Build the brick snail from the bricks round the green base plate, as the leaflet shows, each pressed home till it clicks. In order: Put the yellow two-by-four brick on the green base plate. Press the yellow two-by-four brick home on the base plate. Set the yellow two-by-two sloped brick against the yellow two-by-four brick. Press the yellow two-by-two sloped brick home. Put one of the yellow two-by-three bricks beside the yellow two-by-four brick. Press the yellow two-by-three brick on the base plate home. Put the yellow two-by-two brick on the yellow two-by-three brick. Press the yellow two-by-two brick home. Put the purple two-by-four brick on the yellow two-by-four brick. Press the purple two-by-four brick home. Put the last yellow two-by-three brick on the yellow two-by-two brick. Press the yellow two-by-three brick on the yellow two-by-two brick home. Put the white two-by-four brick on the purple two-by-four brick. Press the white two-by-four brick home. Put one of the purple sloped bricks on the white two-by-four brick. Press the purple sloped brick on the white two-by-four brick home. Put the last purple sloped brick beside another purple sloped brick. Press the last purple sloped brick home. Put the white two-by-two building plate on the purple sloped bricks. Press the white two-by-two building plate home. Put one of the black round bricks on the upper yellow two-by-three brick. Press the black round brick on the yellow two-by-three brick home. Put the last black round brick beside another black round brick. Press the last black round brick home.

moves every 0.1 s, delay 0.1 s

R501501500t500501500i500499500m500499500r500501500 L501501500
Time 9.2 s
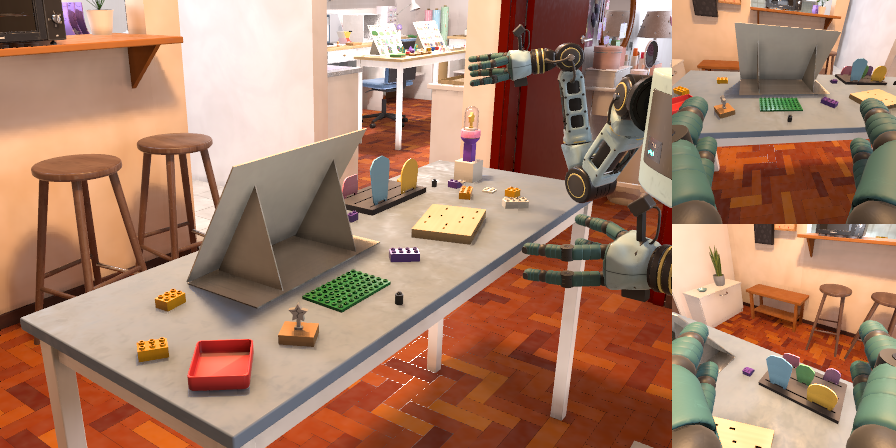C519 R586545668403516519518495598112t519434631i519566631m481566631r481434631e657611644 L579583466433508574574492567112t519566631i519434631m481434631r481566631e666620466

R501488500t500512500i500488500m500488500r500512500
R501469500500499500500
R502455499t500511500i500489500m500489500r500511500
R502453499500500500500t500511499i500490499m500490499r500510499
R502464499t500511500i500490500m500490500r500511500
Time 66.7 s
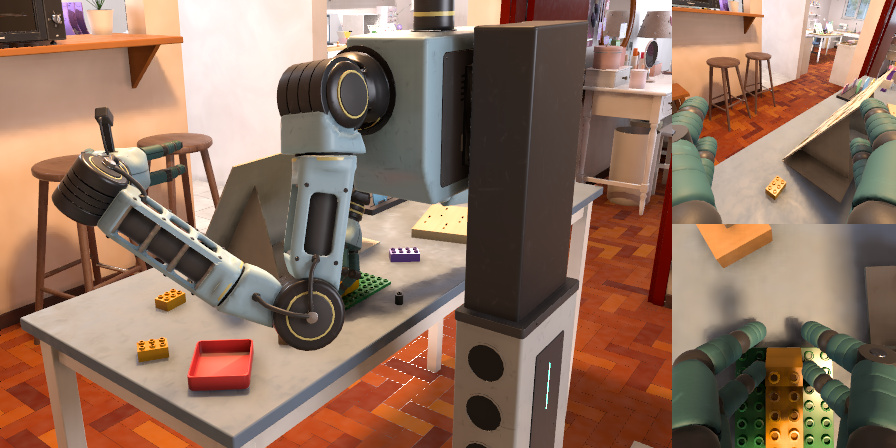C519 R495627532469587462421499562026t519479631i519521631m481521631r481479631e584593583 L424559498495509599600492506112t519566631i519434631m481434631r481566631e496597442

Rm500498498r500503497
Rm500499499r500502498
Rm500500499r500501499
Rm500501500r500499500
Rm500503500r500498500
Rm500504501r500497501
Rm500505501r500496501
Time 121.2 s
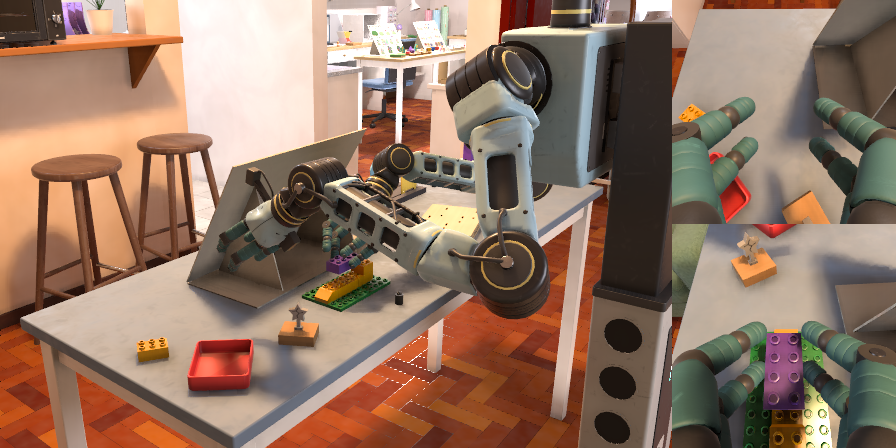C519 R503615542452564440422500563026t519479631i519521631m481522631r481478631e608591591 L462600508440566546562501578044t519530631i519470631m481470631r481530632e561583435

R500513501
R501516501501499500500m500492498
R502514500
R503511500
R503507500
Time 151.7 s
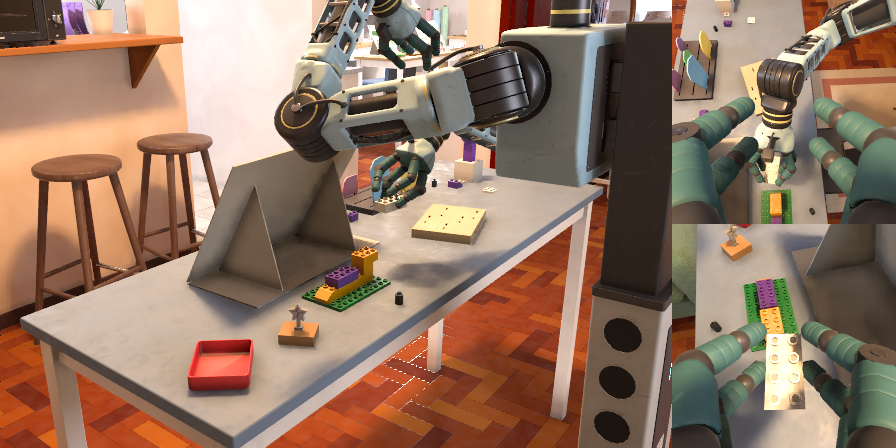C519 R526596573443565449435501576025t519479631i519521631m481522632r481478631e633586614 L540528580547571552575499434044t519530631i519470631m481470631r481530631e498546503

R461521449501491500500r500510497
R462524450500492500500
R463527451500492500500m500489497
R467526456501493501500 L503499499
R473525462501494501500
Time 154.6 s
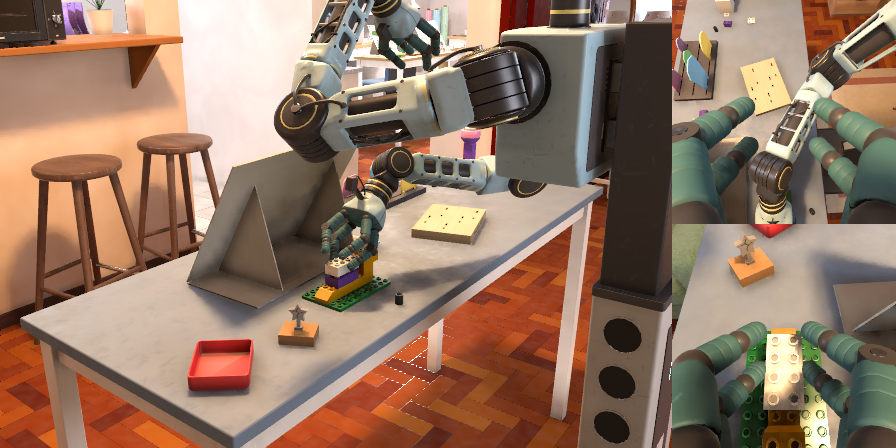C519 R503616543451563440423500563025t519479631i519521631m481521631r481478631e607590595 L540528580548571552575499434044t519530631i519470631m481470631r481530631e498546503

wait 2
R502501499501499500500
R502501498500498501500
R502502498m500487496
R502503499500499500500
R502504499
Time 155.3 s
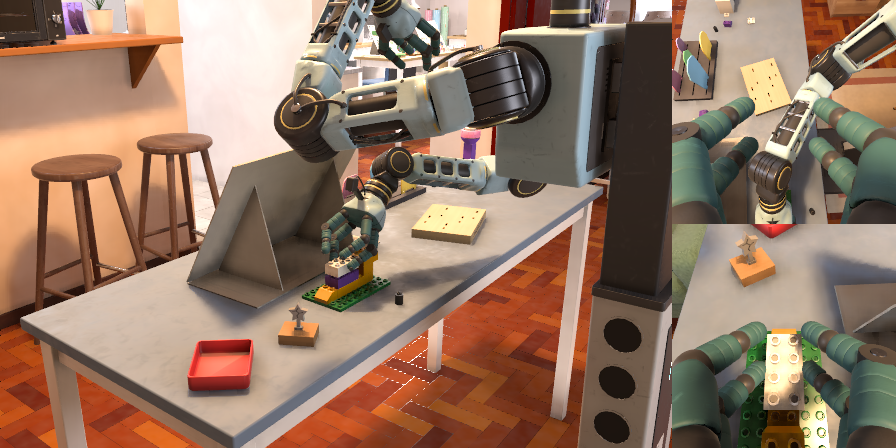C519 R503616542451563439422500562025t519479631i519521631m481521631r481479631e607590595 L540528580548571552575499434044t519530631i519470631m481470631r481530631e498546503

R502505499
hold
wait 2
Rt500491500i500509500m500497498r500503497
Rm500499498r500502497
Rm500500498r500500498
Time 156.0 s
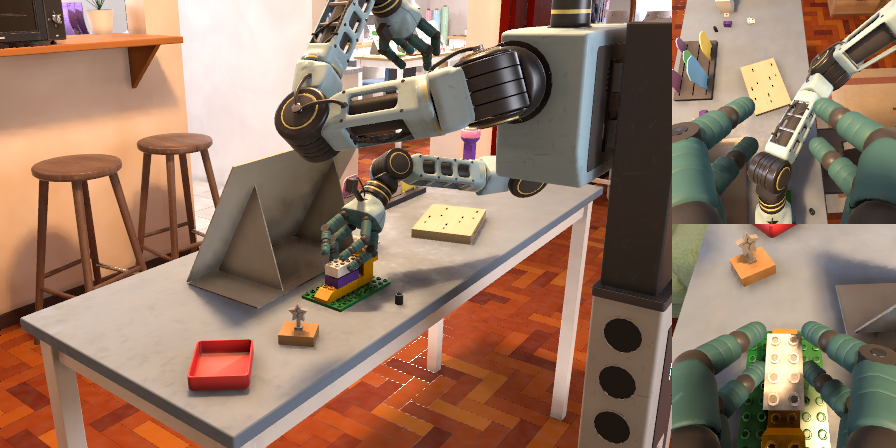C519 R503617542452563439422500562029t519477631i519522631m481522631r481478631e607589595 L540528580548571552575499434044t519530631i519470631m481470631r481530631e498546503

Rt500497500m500501499r500500499
Rm500502499r500498499
R503501500m500503500r500497500
Rm500505501r500496501
Rm500505502r500495502
Rm500504501
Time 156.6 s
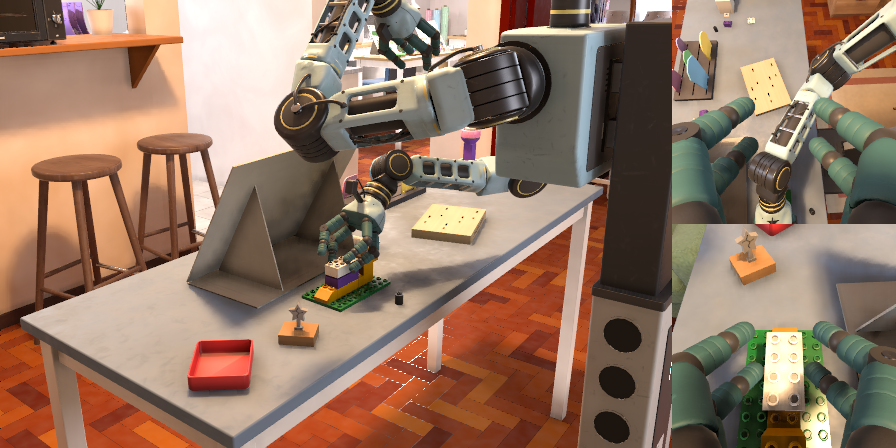C519 R503618542452563439421500562043t519470631i519530631m481526630r481474630e607590595 L540528580548571552575499434044t519530631i519470631m481470631r481530631e498546503

Rm500503501r500497501
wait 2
R503490499r500499500
R502479500
R499477504
R495484509
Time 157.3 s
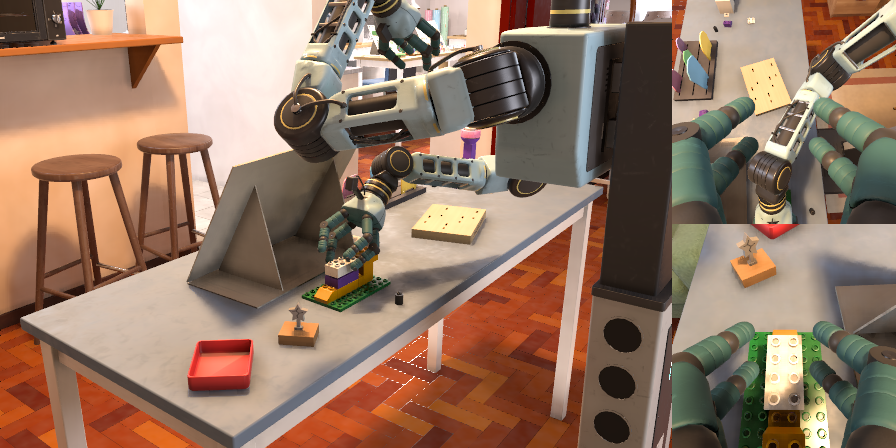C519 R503615542452563439422500562043t519470631i519530631m481530631r481470631e607589595 L540528580548571552575499434044t519530631i519470631m481470631r481530631e498546503

R490492514
R488499516
R491504513
R496508507
R501516502
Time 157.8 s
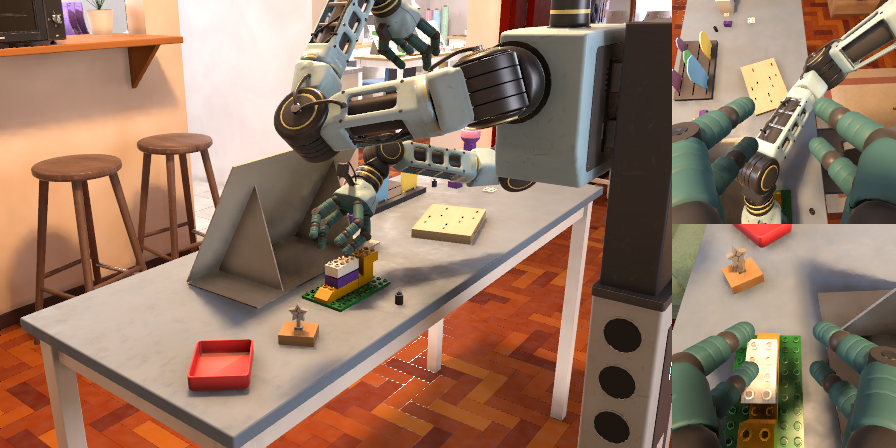C519 R498611548452563439421500562043t519470631i519530631m481530631r481470631e603587597 L540528580548571552575499434044t519530631i519470631m481470631r481530631e498546503

R503523500
R503520500
R503516500
R503506501
R504495501r500495502
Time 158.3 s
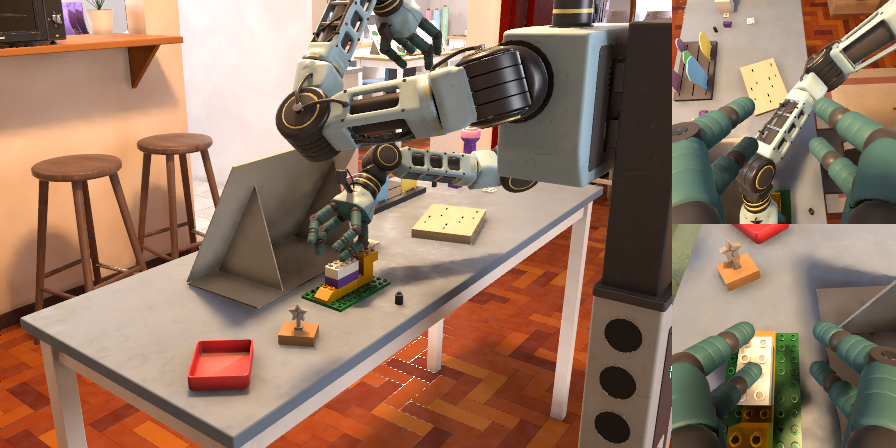C519 R498614548452562438422501562043t519470631i519530631m481530631r481473629e603587596 L541528579547571553575499434044t519530631i519470631m481470631r481530631e498546503

R510484496
R515476490r500495502
R516479489r500499501
Rr500501500
R505497497
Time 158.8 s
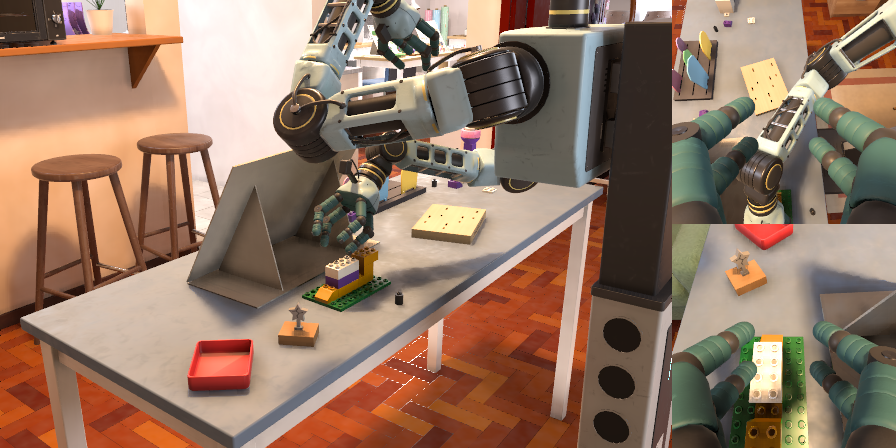C519 R501608546452563439422500562043t519470631i519530631m481530631r481468632e604587597 L540528580548571552575499434044t519530631i519470631m481470631r481530631e498546503

hold
hold
hold
R503497499t500491500i500509500m500509500r500492500
R505494502501501500500
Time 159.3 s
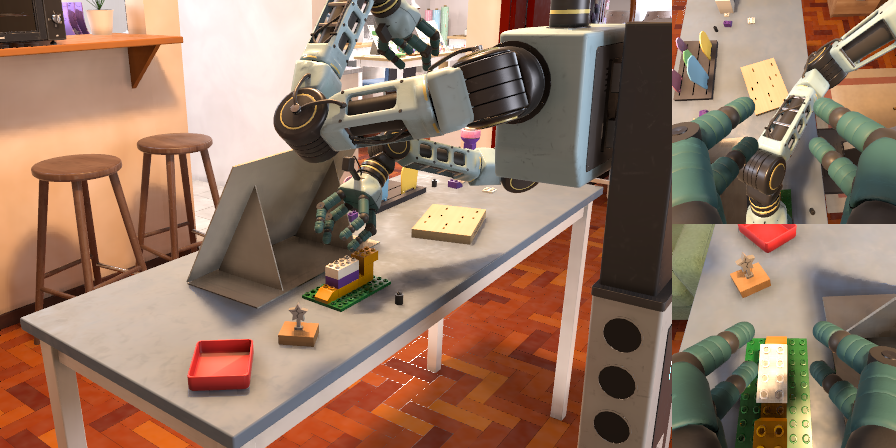C519 R501607546452563439421500562043t519470631i519530631m481530631r481470631e604587597 L540528580548571552575499434044t519530631i519470631m481470631r481530631e498546503

R515494517500508501500e507498513
R528498535498516501500
R537502550497521501500
R541505556497523501500
R540507558498524502500
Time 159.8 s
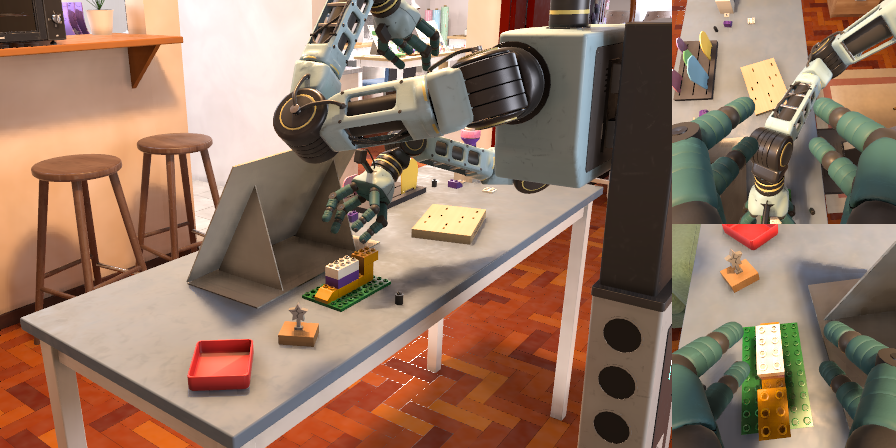C519 R507605555443561445431500573061t519461631i519538631m481538631r481462631e615590603 L540528580548570553575499434044t519530631i519470631m481470631r481530631e498546503

R537509559499524501500
R534511559499524501500
R531511561499525501500
R529512561499525501500
R526512562500525501500
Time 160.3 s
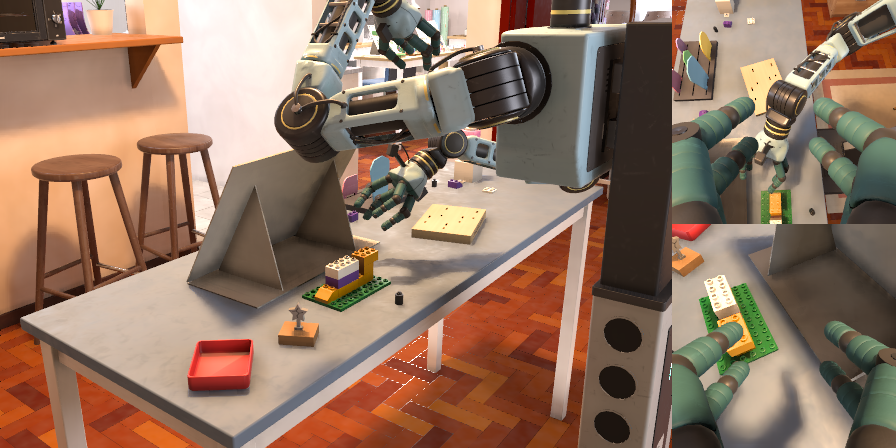C519 R521608581426558466460502592061t519461631i519539631m481539631r481462631e641591607 L540528580548571552575499434044t519530631i519470631m481470631r481530631e498546503

R521513563500525500500
R517513564501526500500
R511513564501526500500
R507513563501526499500
R500513562501526499500
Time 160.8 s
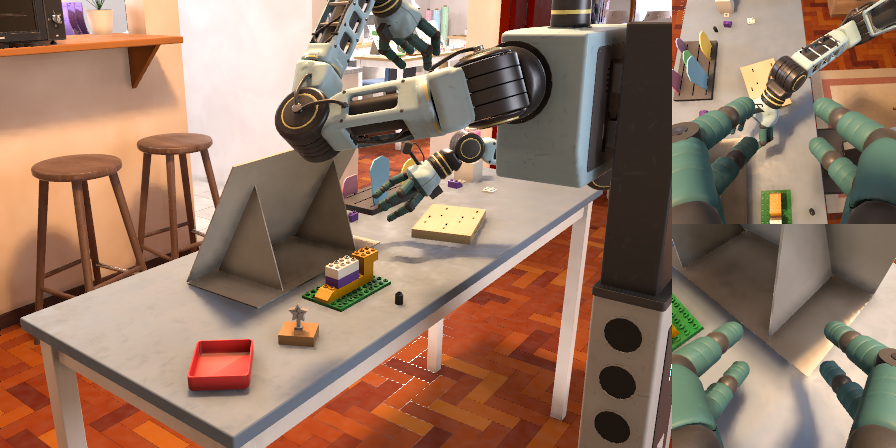C519 R529612608419558494494502600061t519461631i519539631m481539631r481462631e654589604 L541528580548571552575499434044t519530631i519470631m481470631r481530631e498546503

R494512562501526498500
R486510561501526498500e448510499
R479509560501526498500
R471507557501525497500
R465505553500524497500
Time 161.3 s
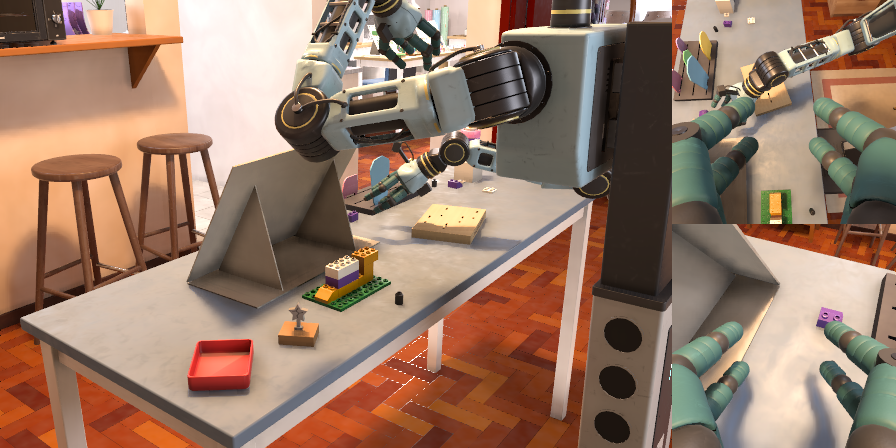C519 R524616635423559523530502596061t519461631i519539631m481539631r481462631e645593601 L541528580547571552575499434044t519530631i519470631m481470631r481530631e498546503

R463502545500522496500
R464497535500518497500
R475495520
R488496508501506500500
hold
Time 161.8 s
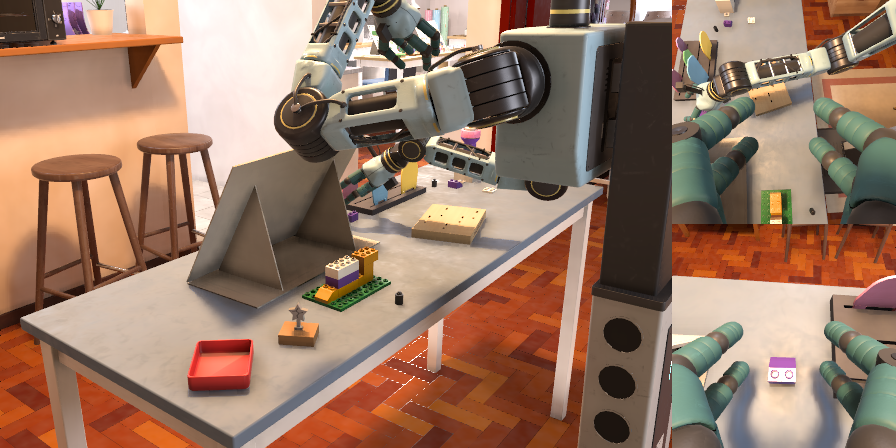C519 R510617655435563543555500584061t519461631i519539631m481539631r481462631e621593600 L540528580547571552575499434044t519530631i519470631m481470631r481530631e498546503

hold
hold
R499495497
R498502496t500512500i500488500m500488500r500512500
R497515495
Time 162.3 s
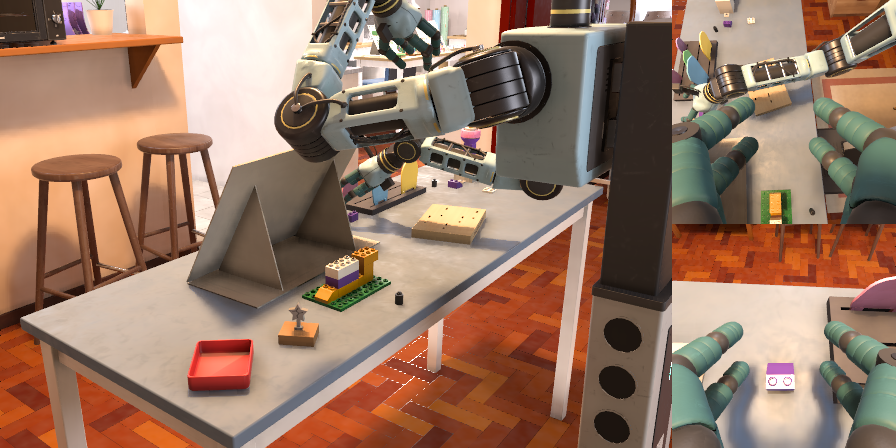C519 R509618655436563545557500582061t519461631i519539631m481539631r481462631e620593599 L541528580548571552575499434044t519530631i519470631m481470631r481530631e498546503

R497523495t500512500i500488500m500488500r500512500e478491505
R498523496t500502500i500498500m500498500r500502500
R499515497t500509498i500487497m500486497r500514496
R500506497t500505500i500495500m500495500r500506500
R500499497i500496500m500495500r500504500
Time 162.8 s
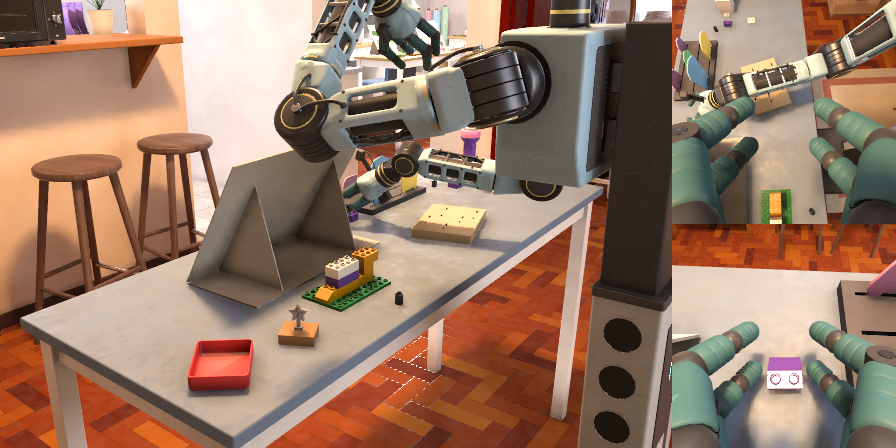C519 R508627655437563545557499582035t519475631i519526631m481526631r481475631e619593598 L540528580548571552575499434044t519530631i519470631m481470631r481530631e498546503

Rt500506499i500491498m500488497r500511497
Rt500515494i500477490m500474489r500526489
Rt500499500i500501501m500499500r500501500
hold
R498492497
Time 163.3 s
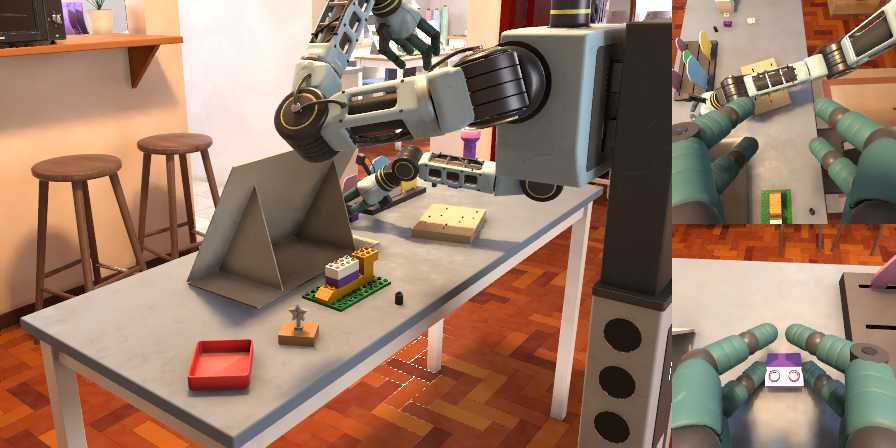C519 R508629655437563545557499582004t519488628i519508626m481521631r481479631e619593598 L540528580548571552575499434044t519530631i519470631m481470631r481530631e498546503

R498492497501499503500m500498500r500502500
hold
Rr500503500
Rm500497500
hold
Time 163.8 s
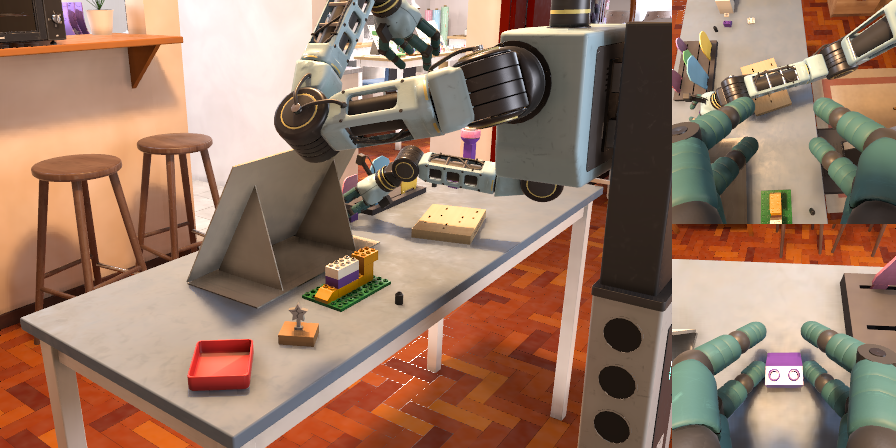C519 R508629655436563544557500582025t519479631i519521631m481523632r481477632e619593597 L540528580548571552575499434044t519530631i519470631m481470631r481530631e498546503

Rr500504499
R498492497m500496499
R498491497
Rr500504499
hold
Rm500495499r500505499
Rm500495498
Rr500505498
R499491498
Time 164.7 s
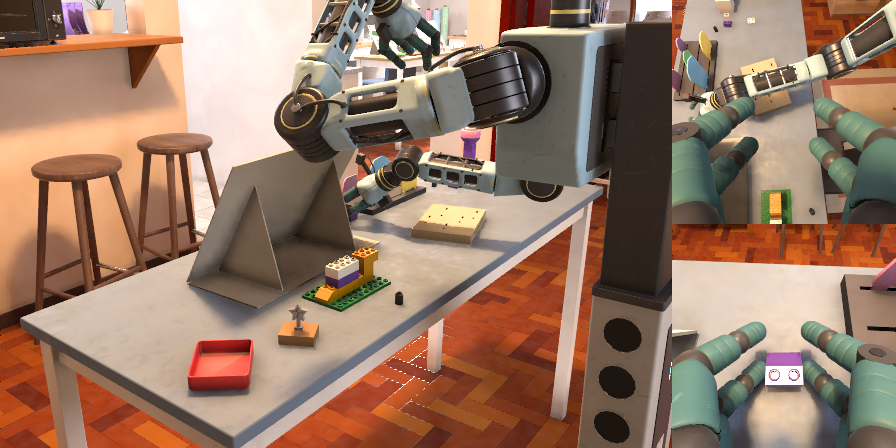C519 R508628654436563544557500582025t519479631i519521631m481522631r481478632e619593597 L540528580548571552575499434044t519530631i519470631m481470631r481530631e498546503

R499487498m500495498r500506498
R499481497
R499472497
R502468495500499501500m500494499
R515478481501493500500
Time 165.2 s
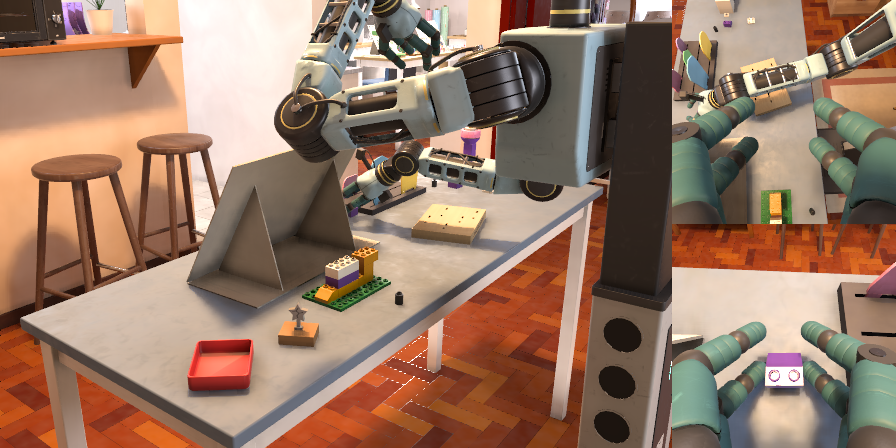C519 R508624654436563544557500582025t519479631i519521631m481522631r481478631e619593598 L540528580548571552575499434044t519530631i519470631m481470631r481530631e498546503

R528488464502486500500e521501507
R535495448503480501500r500507499e535503506
R534495440503477502500m500493498e537500507
R529496436503476501500e531497509
R523495435502475501500r500507498
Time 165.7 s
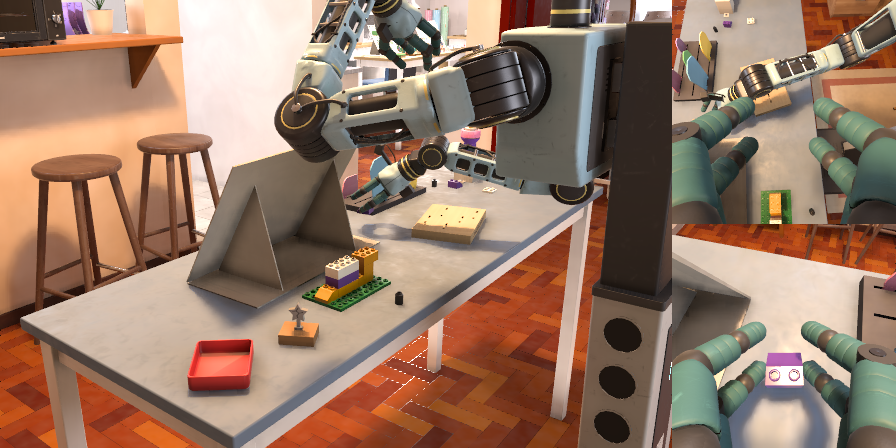C519 R519618638427561532538497593026t519479631i519521631m481522631r481478631e635595598 L541528580548571552575499434044t519530631i519470631m481470631r481530631e498546503

R516493433502475500500
R510490433501475500500
R504487432501475500500
R499485432500474501500m500492499
R493484432500474501500r500508498
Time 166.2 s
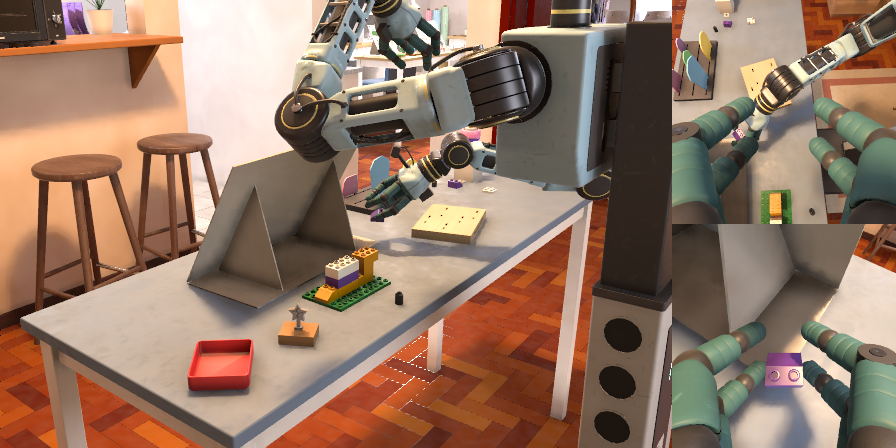C519 R523614610420560507504494600026t519479631i519521631m481522631r481478631e647593599 L541528580548571552575499434044t519530631i519470631m481470631r481530631e498546503

R488484433500474500500m500492498
R484485433500475500500e454497515
R481486433500475499500r500508497
R478487433499475499500
R476489434499475499500
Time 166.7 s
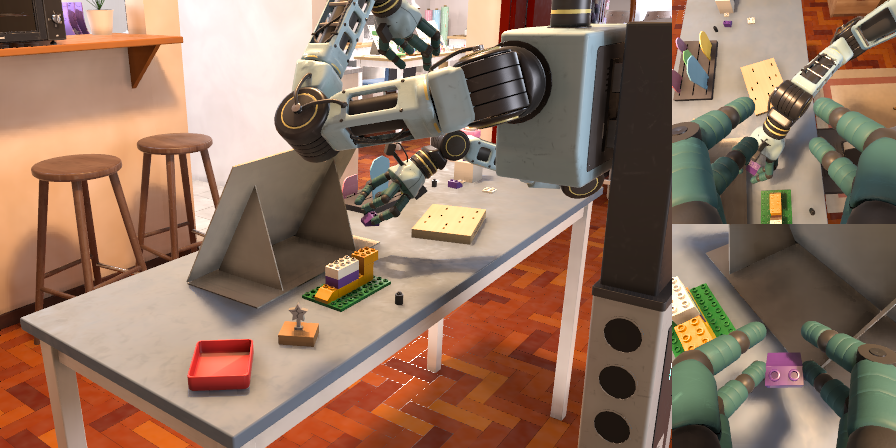C519 R517607583423560479469494595026t519479631i519521631m481522631r481478631e639593602 L540528580547571552575499434044t519530631i519470631m481470631r481530631e498546503

R475492434499474499500m500491497
R474495434499474498500
R473499434499474498500r500509498
R474503435499475497500
R478508441499477497500
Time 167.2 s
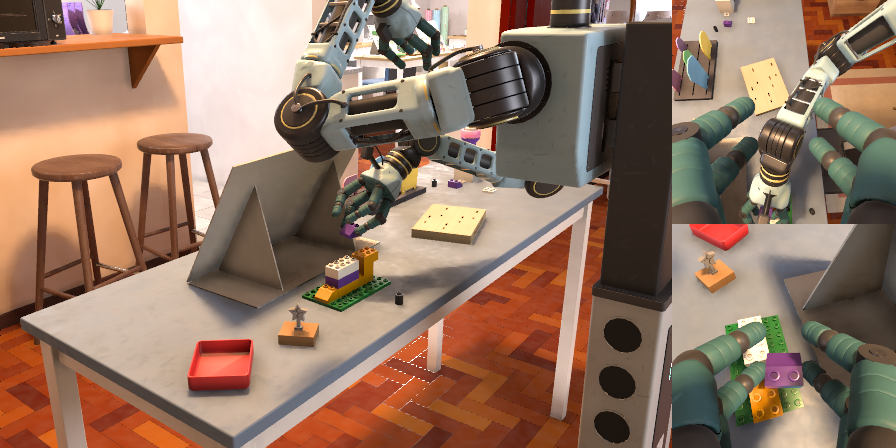C519 R506604555437561452438497578026t519479631i519521631m481521631r481478631e618592600 L540528580547571552575499434044t519530631i519470631m481470631r481530631e498546503

R483510450499481497500
R490508467499487498500
hold
hold
Rr500510498
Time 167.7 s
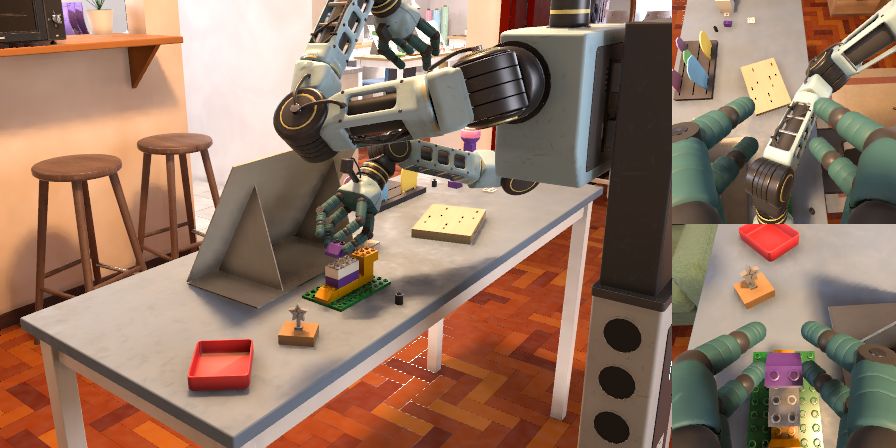C519 R500607539451562439423500563026t519479631i519521631m481521631r481478631e603588594 L540528580548571552575499434044t519530631i519470631m481470631r481530631e498546503

hold
Rr500510497
hold
R502502499r500511497
R503503499m500490497
hold
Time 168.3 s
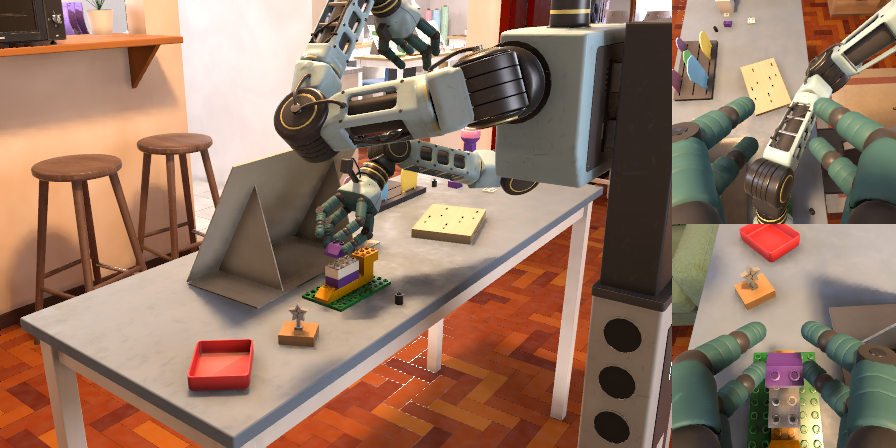C519 R500607539451562439423500563026t519479631i519521631m481522631r481479631e603588594 L540528580548571552575499434044t519530631i519470631m481470631r481530631e498546503

R503502500
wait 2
R503506500502500500500
R504511501502499500500r500511497
R504513501
R503511500m500489497
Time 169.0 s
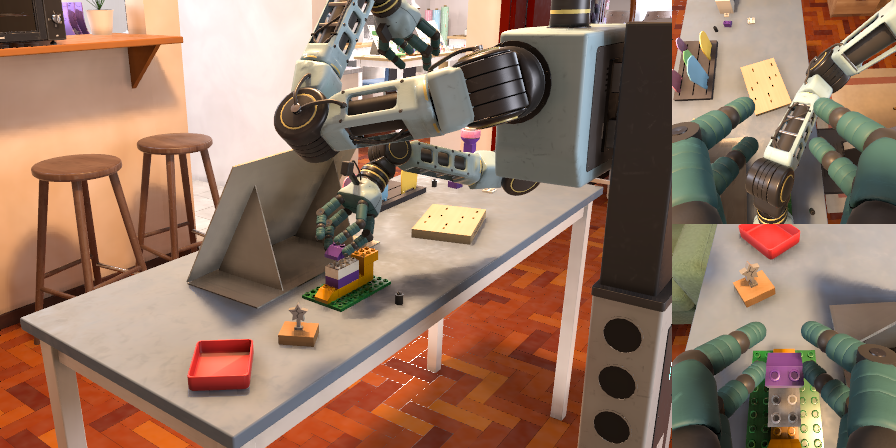C519 R500608540451563440422500563026t519479631i519521631m481522631r481479631e603588594 L540528580548571552575499434044t519530631i519470631m481470631r481530631e498546503

hold
R503504499
Rr500511496
hold
hold
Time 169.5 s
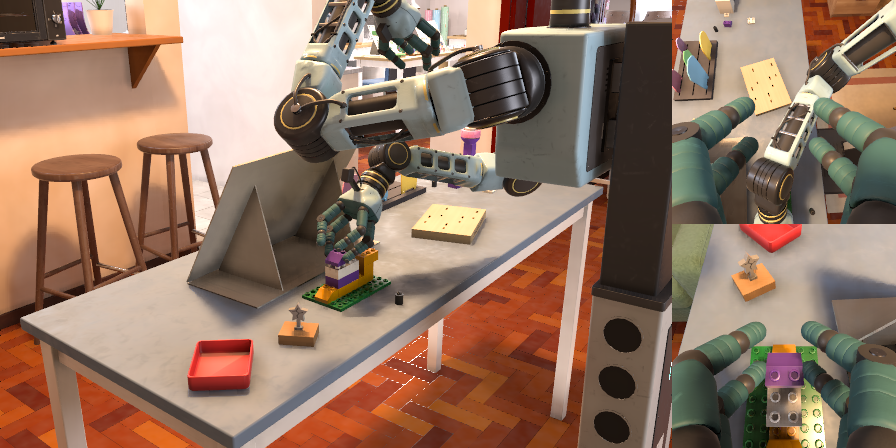C519 R501611540451563440422499563026t519479631i519521631m481522631r481479631e604588594 L540528580548571552575499434044t519530631i519470631m481470631r481530631e498546503

Rm500488497
R502501499
R502502499501501500500
R502503499r500511497
R502504499
R502505500
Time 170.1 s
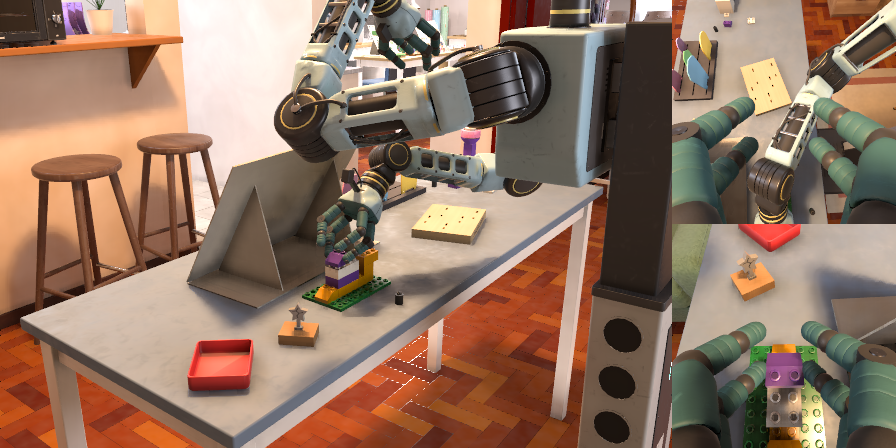C519 R501612540451563440423499563026t519479631i519521631m481522631r481479631e604589594 L540528580548571552575499434044t519530631i519470631m481470631r481530631e498546503

Rm500488497
hold
hold
Rt500494500i500506500m500494497r500505498
Rt500491500i500509500m500498498r500501498
Rm500500498r500499498
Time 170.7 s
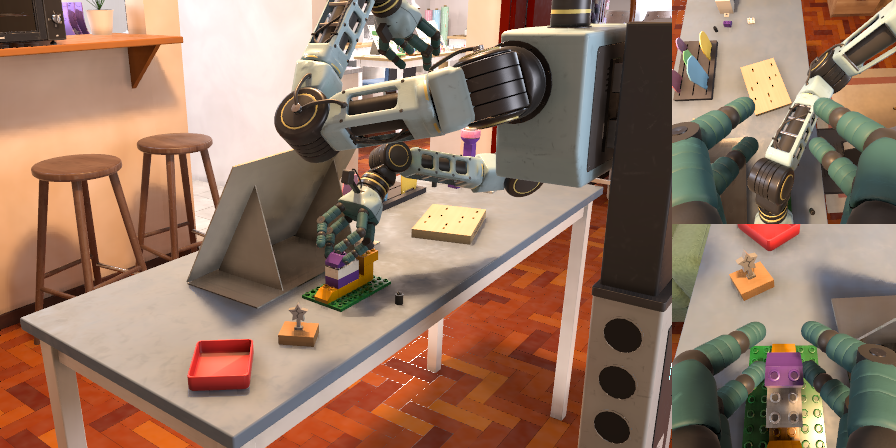C519 R500612540450563440423499563028t519478631i519522631m481521631r481478631e604589594 L540528580548571552575499434044t519530631i519470631m481470631r481530631e498546503

Rm500502499r500499499
Rm500503499r500498499
R503501499m500504500r500497500
Rm500506501r500496501
Rr500495501
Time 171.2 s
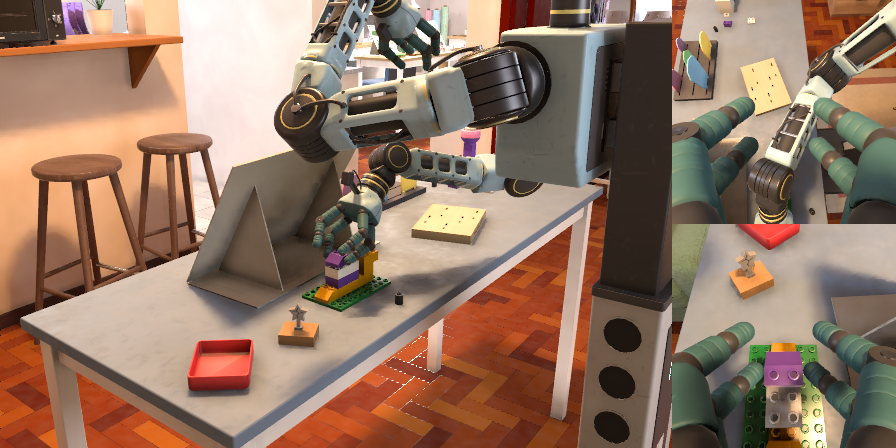C519 R500612540450563440423499563043t519470631i519530631m481525630r481475630e604589594 L540528580548571552575499434044t519530631i519470631m481470631r481530631e498546503

Rm500504501r500496501
hold
hold
R503490499
R502479500
R499477505
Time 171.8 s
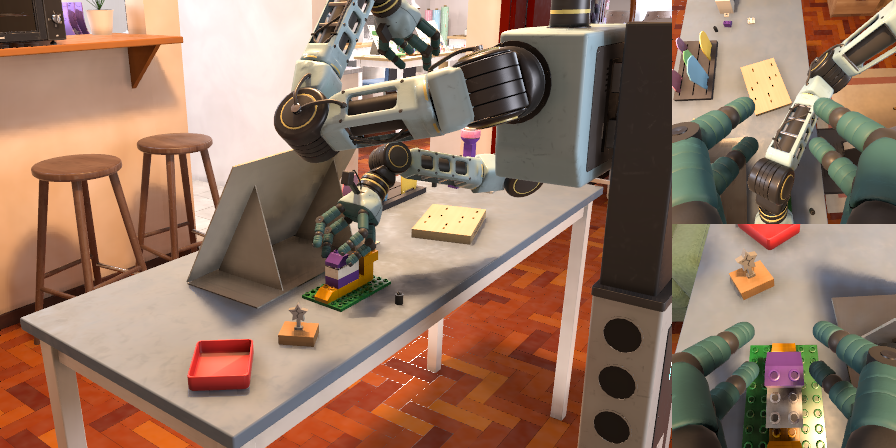C519 R501612540450563440423499563044t519470631i519530631m481530631r481470631e604589594 L540528580548571552575499434044t519530631i519470631m481470631r481530631e498546503

R496483510
R493493516
R491499518
R494503514
R497505508
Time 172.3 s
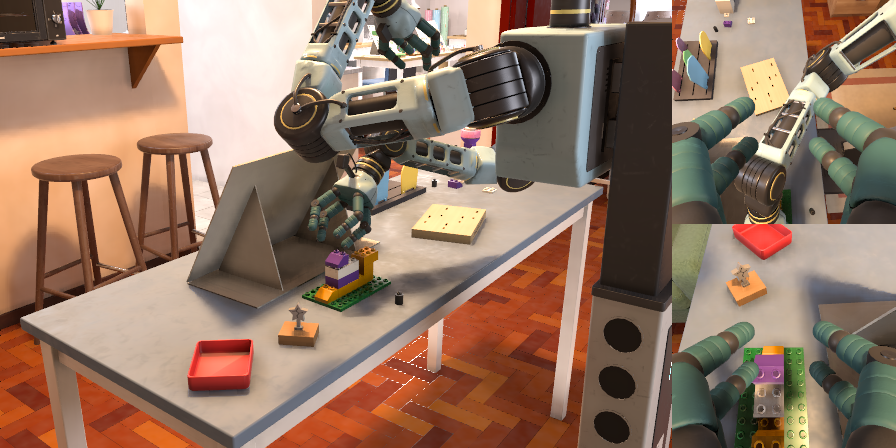C519 R498606544451563440423499563044t519470631i519530631m481530631r481470631e601586596 L540528580548571552575499434044t519530631i519470631m481470631r481530631e498546503

R500511502
R501516499
R501517497
R501513497
R501511497r500499501
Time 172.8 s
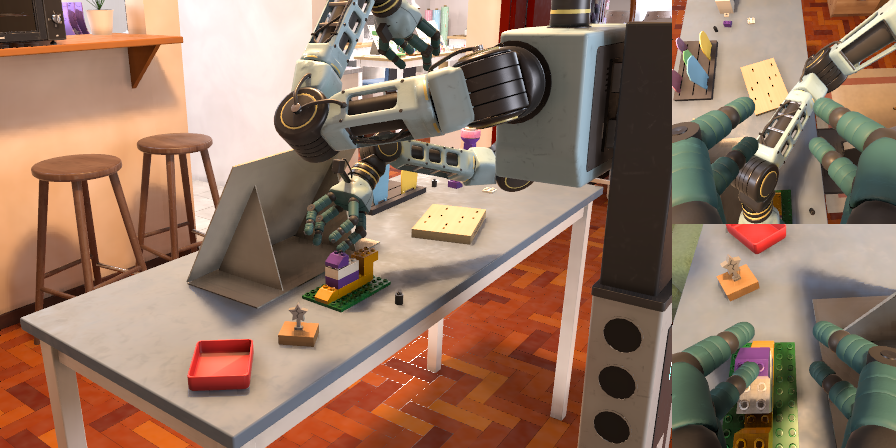C519 R496609546451563440422499563044t519470631i519530631m481530631r481471630e601586595 L541528580548571552575499434044t519530631i519470631m481470631r481530631e498546503

R501509498501500500500
R502501500r500497502
R504492500
R509482495r500496502
R515474489r500497502
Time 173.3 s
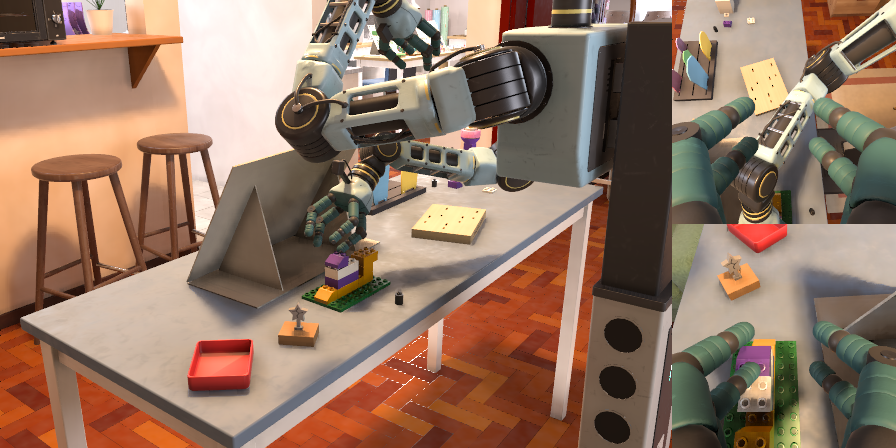C519 R496609546451563440422500563044t519470631i519530631m481530631r481471631e601586595 L540528580548571552575499434044t519530631i519470631m481470631r481530631e498546503

R515479489r500499500
R511489493r500501499
hold
hold
hold
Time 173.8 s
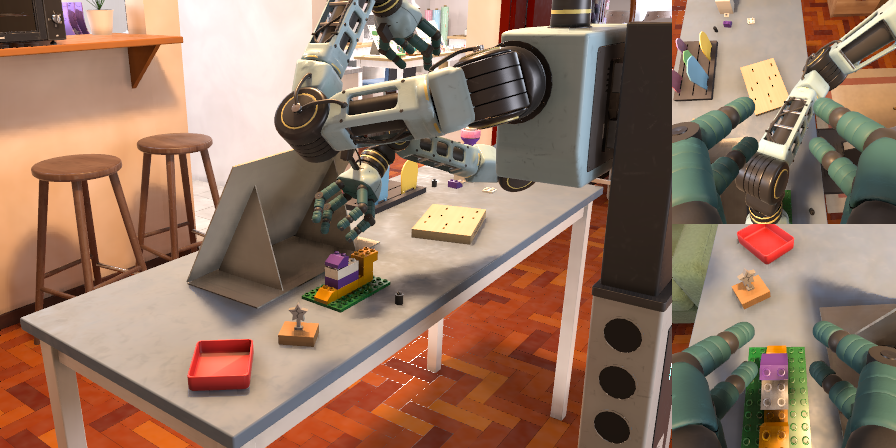C519 R500602543450563440423499563044t519470631i519530631m481530631r481469631e602587596 L541528580548571553575499434044t519530631i519470631m481470631r481530631e498546503

hold
R496510505
R490519509
R489525509
R494525504
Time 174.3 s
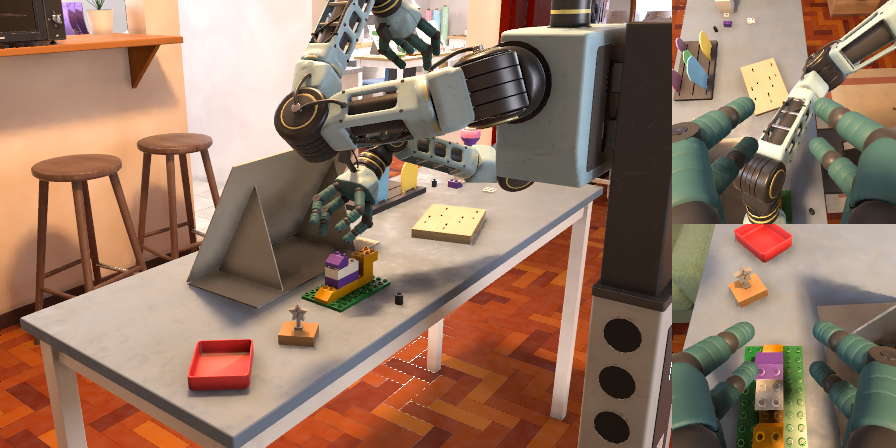C519 R498604545451563440422499563044t519470631i519530631m481530631r481470631e602586596 L541528580548571552575499434044t519530631i519470631m481470631r481530631e498546503

R498521499
R501515497
R502513497r500499501
R501511498
R502502501r500497503
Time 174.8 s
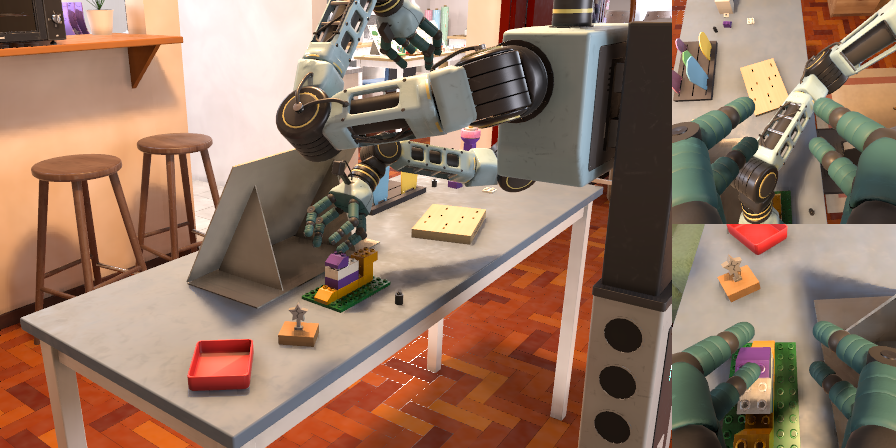C519 R496609546451562439422500563044t519470631i519530631m481530631r481472629e601586595 L541528580547571552575499434044t519530631i519470631m481470631r481530631e498546503

R504492501r500496503e489490506
R510481496r500496503
R515474490
R515478490r500499500
Rr500501499
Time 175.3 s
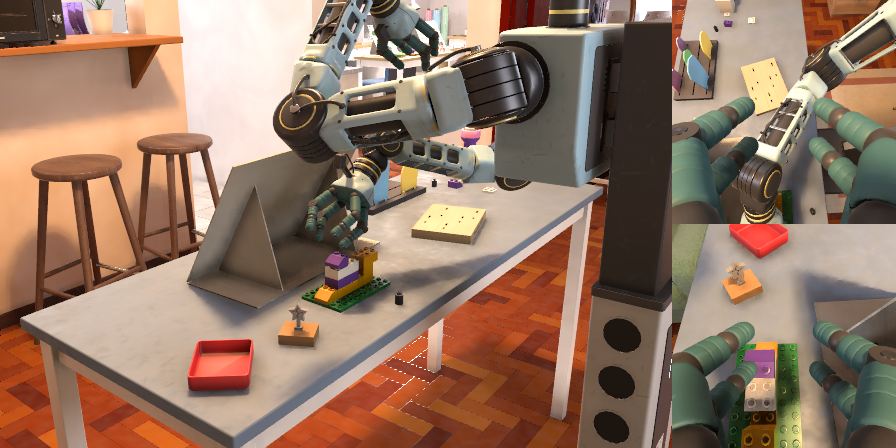C519 R498605545451563440423500563044t519470631i519530631m481530631r481469632e602586597 L540528580548571552575499434044t519530631i519470631m481470631r481530631e498546503

R505497497
hold
R502501499
hold
hold
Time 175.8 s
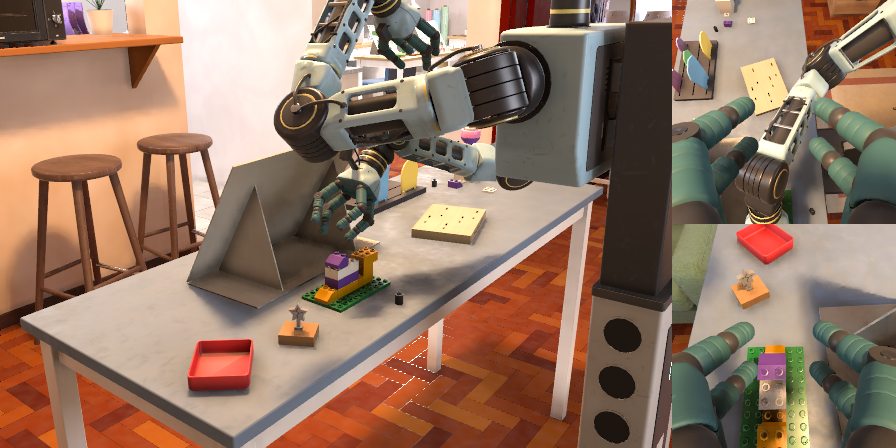C519 R500602544450563440423499563044t519470631i519530631m481530631r481470631e602586597 L540528580548571552575499434044t519530631i519470631m481470631r481530631e498546503

hold
R503501499
R503501499
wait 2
R496510504
R491518509
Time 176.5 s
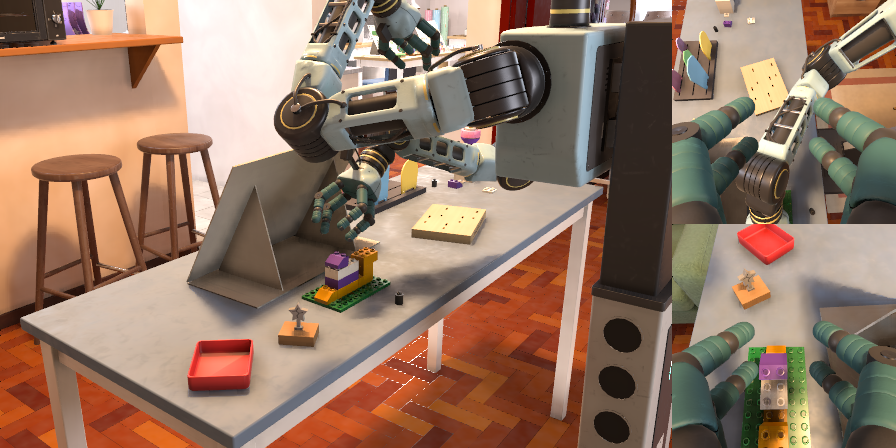C519 R500601543450563440422499563044t519470631i519530631m481530631r481470631e602586597 L540528580548571552575499434044t519530631i519470631m481470631r481530631e498546503

R491525508
R495527504
R499523500
R501519498
R501519498r500501501
